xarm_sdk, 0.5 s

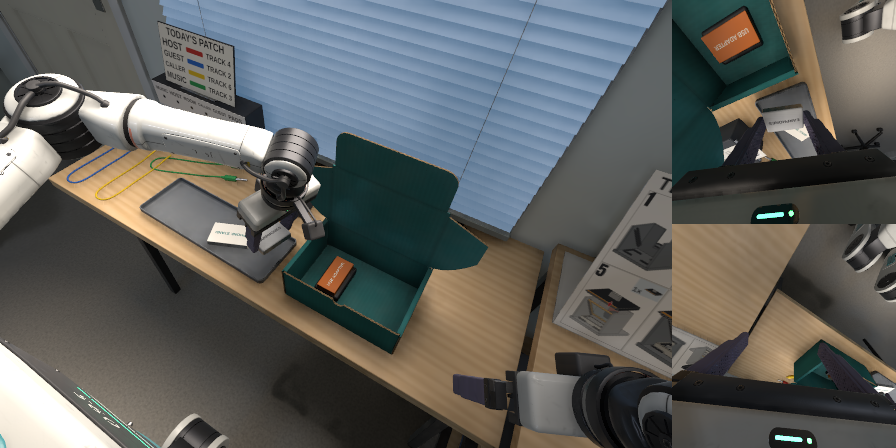R 417 -337 159, 31 14 -94, -43 90 0, 128. L 493 121 99, 10 33 -94, -96 27 -1, 69. Base. Camera 180 -182 634, 58 29 -76, 50 -86 4
right.set_servo_cartesian([416.8, -336.5, 159.5, -179.8, 19.9, -154.7])
right.set_gripper_position(850)
left.set_servo_cartesian([493.2, 121.4, 98.7, -179.5, 20.1, -105.7])
left.set_gripper_position(460)
base.move(0.0, 0.0, 0.0)

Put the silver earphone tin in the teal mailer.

left.set_servo_cartesian([507.7, 15.2, 125.8, -179.7, 20.2, -144.3])
left.set_gripper_position(444)
base.move(-0.1, 0.1, 0.0)
